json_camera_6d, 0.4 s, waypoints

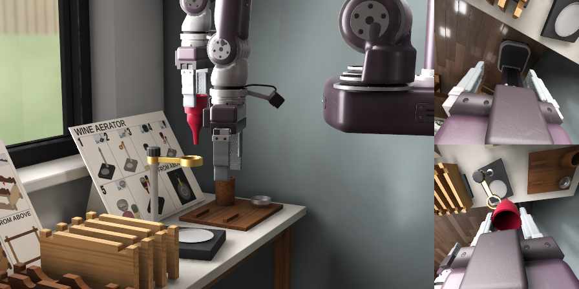R -48 -102 1429, 0 98 18, 41 -16 90, 56. L 21 46 1169, 0 99 17, 24 -16 96, 94. Base. Camera 481, 0 -99 -17
{"right": {"position": [-0.048, -0.102, 1.429], "rotation": [-0.912, -0.070, 0.404, 0.410, -0.164, 0.897], "gripper": 0.056}, "left": {"position": [0.021, 0.046, 1.169], "rotation": [-0.972, -0.040, 0.233, 0.236, -0.162, 0.958], "gripper": 0.094}, "base": [0.000, 0.000, 0.000]}

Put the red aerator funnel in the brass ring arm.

{"right": {"position": [-0.059, -0.083, 1.384], "rotation": [-0.915, -0.064, 0.399, 0.404, -0.148, 0.903], "gripper": 0.046}, "left": {"position": [0.022, 0.046, 1.170], "rotation": [-0.972, -0.042, 0.233, 0.236, -0.162, 0.958], "gripper": 0.094}, "base": [0.000, 0.000, 0.000]}
